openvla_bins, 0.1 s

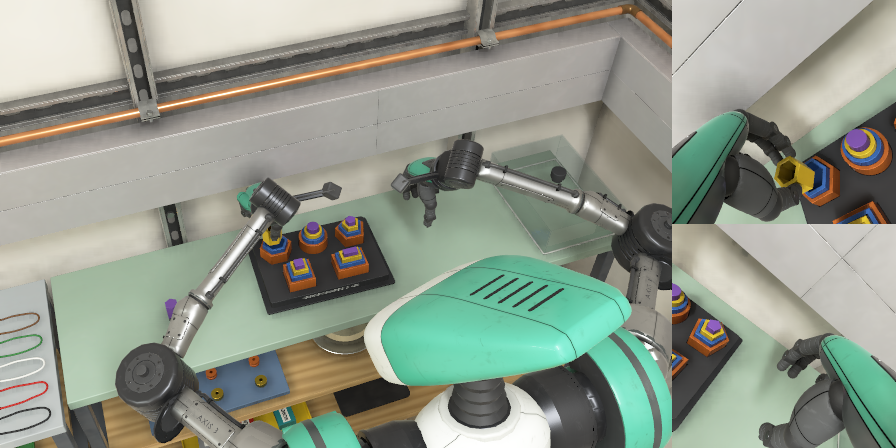R 155 -32 1438, 1 67 74, -34 -69 64, 60, tips 15 9 124, 24 84 125, 6 85 125, -10 40 65, -21 39 59. L -120 4 1441, -3 62 78, 30 75 -58, 26, tips 15 -26 124, 24 -66 125, 6 -68 125, -10 -42 56, -22 -42 51. Base. Camera 1975, 0 -69 -73

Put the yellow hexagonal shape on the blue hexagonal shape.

143 127 122 128 127 129 159 128 128 128 128 128 128 128 128 128 128 128 128 128 128 128 128 128 129 128 128 128 30 128 128 128 128 128 128 128 128 128 128 128 128 128 128 128 128 128 128
